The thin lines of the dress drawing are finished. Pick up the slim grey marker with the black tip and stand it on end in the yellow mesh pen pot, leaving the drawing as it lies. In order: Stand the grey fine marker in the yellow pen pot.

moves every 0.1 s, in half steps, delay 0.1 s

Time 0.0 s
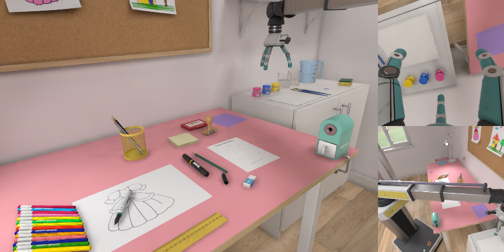C521 R601536539500600500402500518142t500418647i571541647m429541647e607475514

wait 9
R497500495
R479500473t500504500i497498500m503498500
R460500449500502500500t500507500i494496500m506497500
R439500422t500510500i492495500m508495500
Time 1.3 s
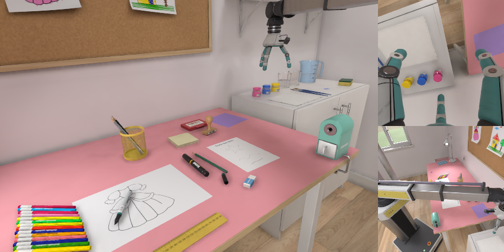C521 R597536533500600500402500518140t500422647i567539647m433539647e603475509

R424500406500502500500t500510500i491495500m509495500
R419500399500502500500t500509500i491495500m509495500
R420500397500502500500t500507500i491495500m509495500
R422500398t500505500i491495500m509495500
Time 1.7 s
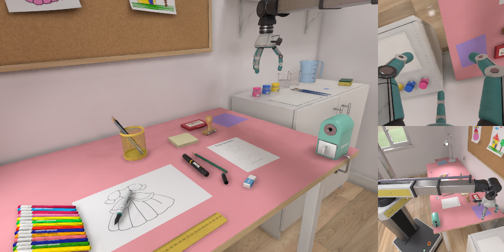C521 R582536515500600500402500520118t500433647i558533647m442533647e592475493

R421500399t500505500i491495500m509495500
R419500399t500506500i491495500m509495500
R419500399t500507500i491495500m509495500
R421500399t500508500i490495500m510494500
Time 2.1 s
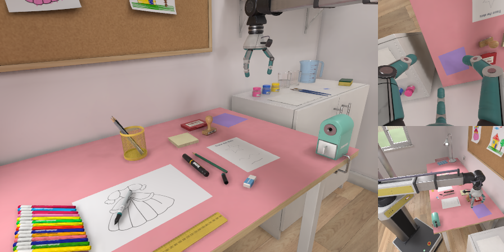C521 R564536493501600501402500520097t500440647i547527647m453527647e578475472

R421500399498498502500t500508500i490494497m510494497
R419500399498496502500t500508500i490494493m510494493
R419500399500496500500t500508500i490494490m510494490
R419500399500496500500t500508499i491495489m509495489
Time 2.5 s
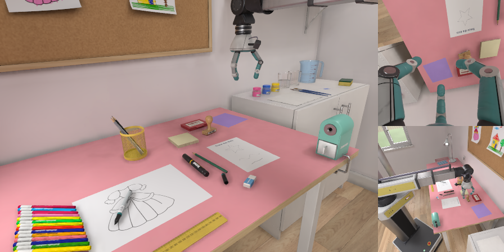C521 R545536468501600500402501518067t500451647i533519641m467519641e560475447

R419500399500494502500t500509495i491495492m509495492
R421500399500494502500t500510491i492495496m508495496
R421500399498496502500t500511488i497498498m503498498
R419500399498494502500t500510490i497498499m503498499
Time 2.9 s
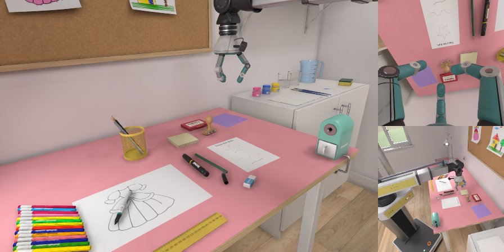C521 R527536445500600500401500514044t500464638i524514633m476514633e546475428

R419500399500494500500t500510494
R421500399500494500500t500508498i498499500m502499500
R421500399498494502500t500499503i494496497m506496497
R419500399498494502500t500493502i499500500m501500500
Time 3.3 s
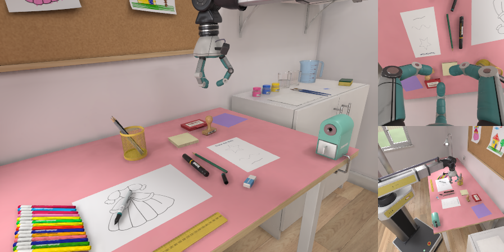C521 R510536423500600500400500510034t500473633i521512632m479512632e531475409

R419500399t500497499
R419500399500496500500t500504498
R421500399500494500500t500504498
R419500399
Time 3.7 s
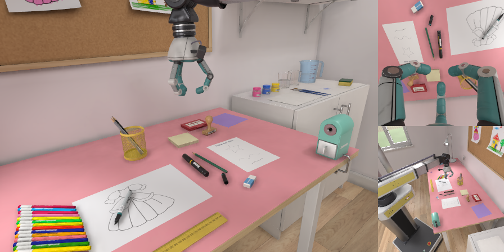C521 R494536404501600501400501507035t500471633i521512632m479512632e519475395

R419500399498496502500t500503499
R419500399t500503500
R421500399
R421500399500498502500
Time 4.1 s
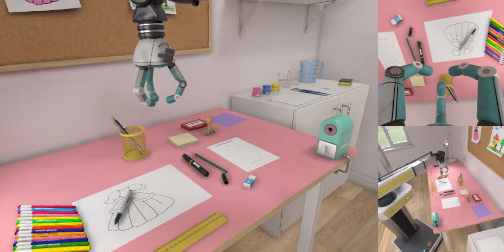C521 R476536382500600500400500504034t500475632i521513632m479513632e503475377

R421500401
R425500409
R435500419
R450500436
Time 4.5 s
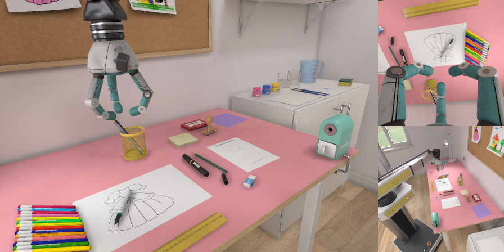C521 R460536361500600501400500503033t500475633i521513632m479513632e487475359

R465500454
R483500476
R495500493
hold
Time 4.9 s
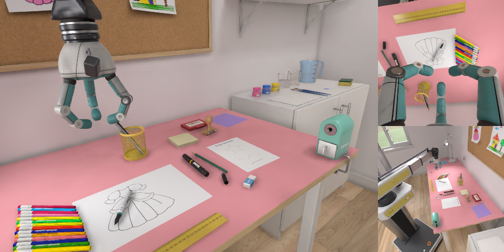C521 R453536352500600500400500503033t500475633i521513632m479513632e479475350

hold
R500502500
R500510500e498510502
R500522500e498522502
R500534500e498534502
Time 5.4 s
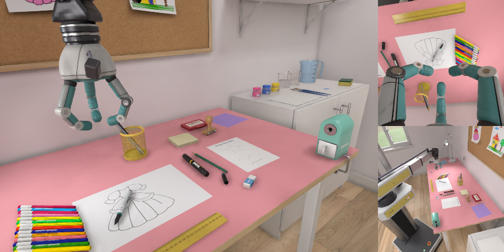C521 R453538352500600500400500503033t500475633i521513632m479513632e479476350

R500544500e498540502
R500552500e498544502
R500558500e498544500
R502558500e500544500
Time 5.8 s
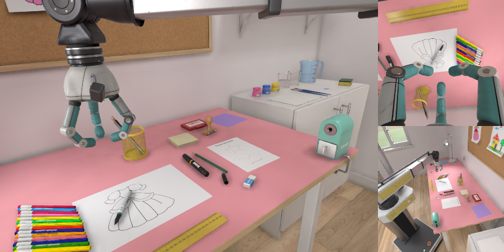C521 R453548352500600500400500503033t500475633i521513632m479513632e479487350

R502556500e500544500
R500556500e498544502
R500558500e498544502
R500556500e498544500
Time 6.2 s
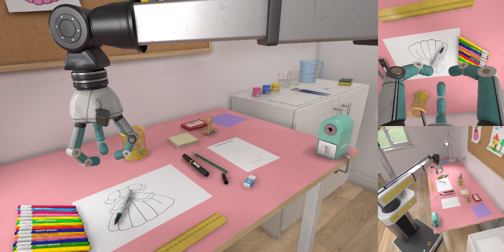C521 R453558352500600500400500503033t500475633i521513632m479513632e479497350

R500558500e498544500
R500556500e498544500
R500556500e498544500
R500556500e498544500
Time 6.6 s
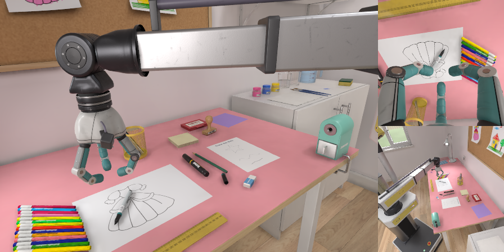C521 R453568352500600500400500503033t500475633i521513632m479513632e479507350

R500556500e498544500
R500556500e498544500
R500554500e500544500
R500548500e500544500
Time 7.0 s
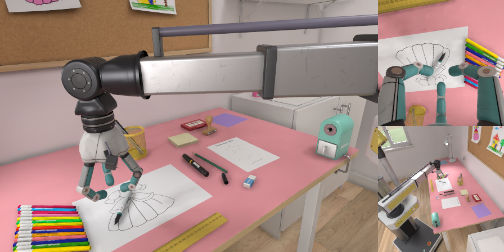C521 R453578352500600500400500503033t500475633i521513632m479513632e479517350

R502538500e500538500
R502522500e500522500
hold
R500498500
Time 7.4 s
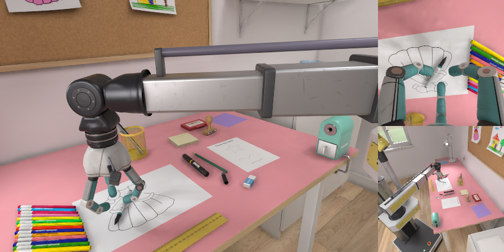C521 R453584352500600500400500503033t500475633i521513632m479513632e479522350

hold
hold
R495500497
R489500494500500498500
hold
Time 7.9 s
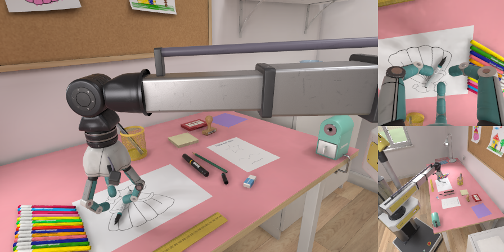C521 R453584352500600500400500503033t500475633i521513632m479513632e478522350

hold
hold
R500504500
R500518500e502518502
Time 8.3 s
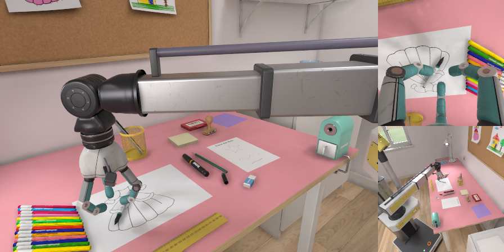C521 R452584352501600500400501503033t500475633i521513632m479513632e477522350

R500534500e502534502
R500544500e502542500
R500544500e500544500
R500532500e500534500
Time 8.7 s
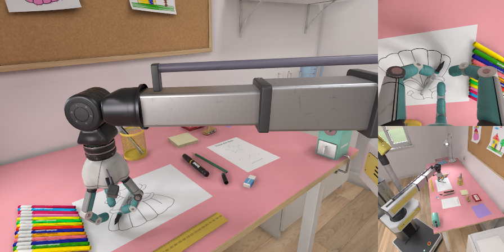C521 R452591352500600500400500503033t500475633i521513632m479513632e477528350

R500514500e500516500
hold
hold
Rt500503500i497498500m503498500
Rt500504500i496497500m504497500
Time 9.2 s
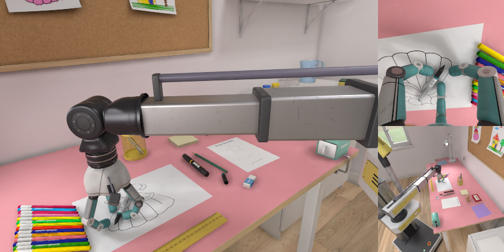C521 R452594352500600500400500503033t500475633i521513632m479513632e477533350

Rt500504500
Rt500504500i496497500m504497500
Rt500503500i496498500m504498500
Rt500503500i496498500m504498500
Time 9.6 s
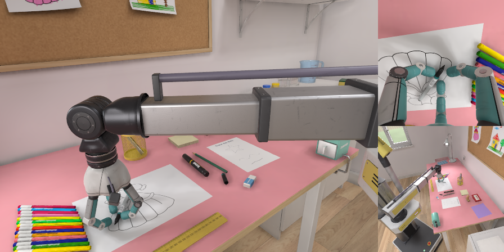C521 R452594352500600500400500503024t500480633i517510632m483510632e477533350

Rt500504500i496498500m504498500
Rt500504500i496498500m504498500
Rt500504500i496498500m504498500
Rt500504500i496498500m504498500
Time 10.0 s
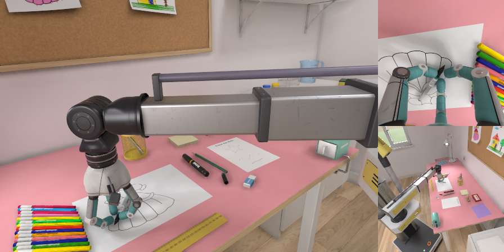C521 R452594352500600500400500503014t500484633i513507633m487507633e477533350

Rt500499500i496497500m500499500
Ri496497500m499500500
Ri495496499
Ri495496499
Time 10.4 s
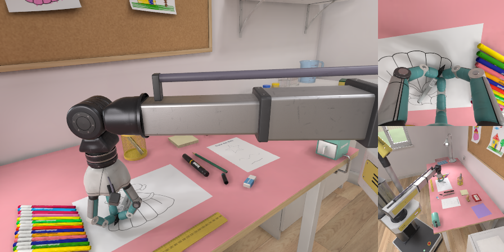C521 R452594352501600500400500503010t500484633i509506633m489507633e477533350

Rt500503499i499499498m503498498
Rt500505497i497498496m505496496
hold
Ri498496498m503497498
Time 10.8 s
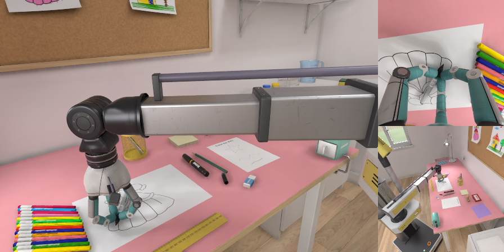C521 R452594352501600500400500503007t500484633i506505632m490506632e477533350

Rt500504498
hold
hold
R500496498
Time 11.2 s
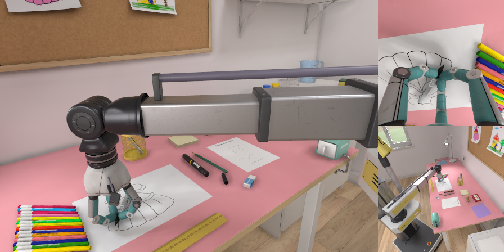C521 R452594352500600500400500503006t500485633i505505632m491506632e477533350

R500482498e502482500
R500466500e502466502
R500456500i497497497m503497498e502458502
R500458500e502458502
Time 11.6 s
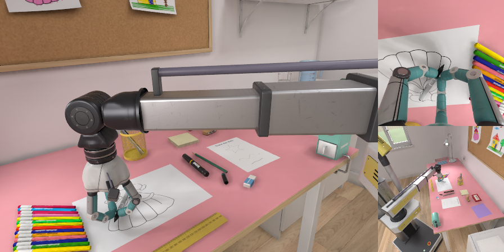C521 R452591351501600500400501503006t500484633i505505632m491506632e477529350

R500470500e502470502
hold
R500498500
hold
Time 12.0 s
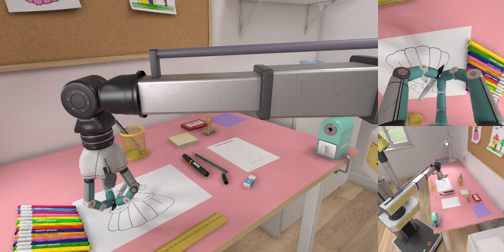C521 R452584352500600500400500503005t500484633i505505632m492505631e477523350

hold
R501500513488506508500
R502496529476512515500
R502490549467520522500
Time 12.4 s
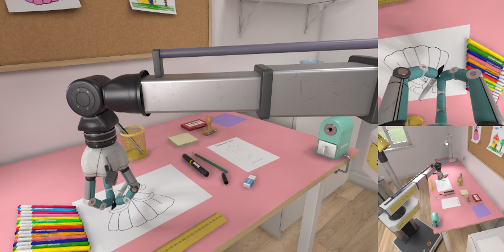C521 R452584354495600492400496508005t500484633i505505632m492505631e480523356

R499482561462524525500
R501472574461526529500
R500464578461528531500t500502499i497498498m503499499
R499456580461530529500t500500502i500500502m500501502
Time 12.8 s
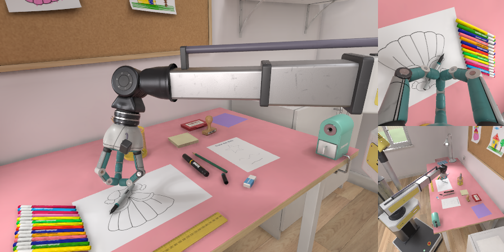C521 R451578369471590468407481530001t500488631i505502631m492503631e493523381

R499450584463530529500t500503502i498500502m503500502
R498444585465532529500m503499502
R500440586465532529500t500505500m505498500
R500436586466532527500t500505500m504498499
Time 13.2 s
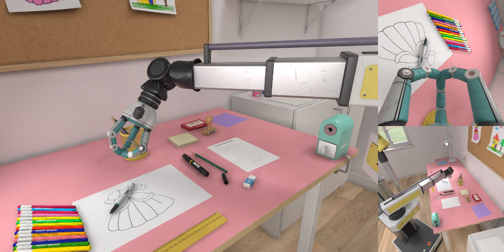C521 R450568384448573456420475554000t500490633i506503634m493504634e504523398

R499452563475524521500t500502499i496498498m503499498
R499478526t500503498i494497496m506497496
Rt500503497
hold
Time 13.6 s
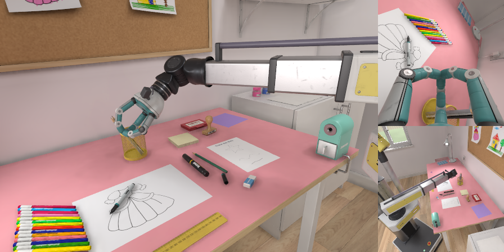C521 R449559395434560455431475568000t500492634i506503635m493504634e512523410

R500502498
R499516485506494491500t500499499i499500497m501500497
R496536469514486483500t500490501i508505498m492505498
R494554452524478472500t500484501i515509499m485509499
R492562439530474465500t500485501i515509500
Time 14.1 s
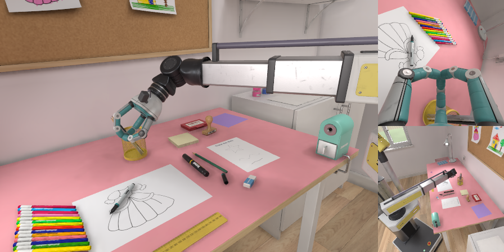C521 R449563392440566455426476563002t500489633i507504633m492504633e509523408

R492562433535474462500t500492499i510506500
R494556431537476463500
R495548429538478465500
R493538429540480466500
